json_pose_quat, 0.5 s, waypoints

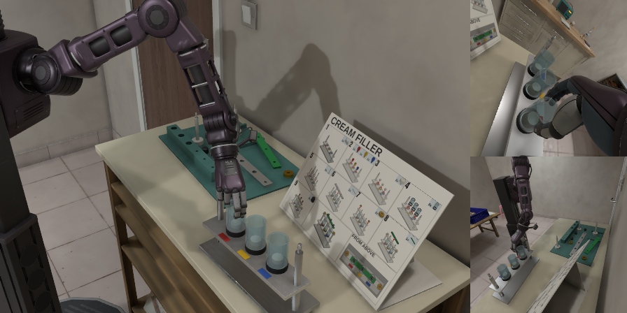R 89 -622 158, 0 -1 -100, -78 -62 1, 40, tips 11 13 104, 20 66 106, 5 66 106, -9 35 48, -18 34 43. Base. Camera -751 -1028 862, 77 37 -52, 43 -90 -1
{"arm": {"position": [0.089, -0.622, 0.158], "rotation": [0.005, 0.901, -0.433, 0.002], "gripper": 0.040, "thumb": [0.011, 0.013, 0.104], "index": [0.020, 0.066, 0.106], "middle": [0.005, 0.066, 0.106], "ring": [-0.009, 0.035, 0.048], "little": [-0.018, 0.034, 0.043]}, "base": [0.000, 0.000, 0.000]}

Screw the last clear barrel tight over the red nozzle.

{"arm": {"rotation": [-0.001, 0.521, -0.854, 0.005], "gripper": 0.026, "thumb": [0.015, 0.030, 0.102], "index": [0.019, 0.057, 0.104], "middle": [0.005, 0.058, 0.104]}, "base": [0.000, 0.000, -0.001]}
